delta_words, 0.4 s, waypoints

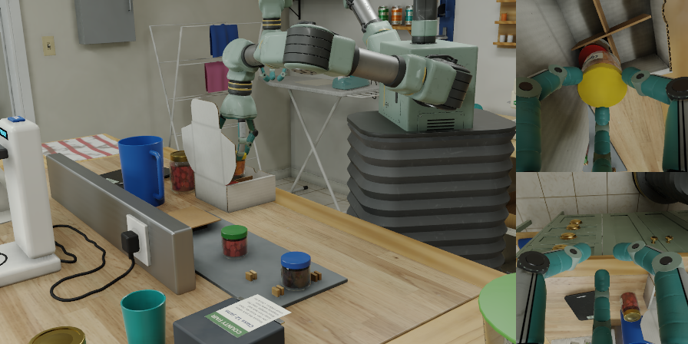R 42 232 1915, 0 100 0, 6 0 -100, 28, tips 0 -22 146, 19 11 146, -19 11 146. L -67 365 1461, -10 99 0, 70 7 71, 48, tips 0 32 146, 27 -15 145, -28 -16 146. Base. Camera 508, -1 28 96, 100 3 0

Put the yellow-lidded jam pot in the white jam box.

R right 0 open 1t500500500i500500500m500500500 L left 54 down 17 away 48 cw 9 tipleft 1 close 15t500491497i488505496m513507496 B500500500
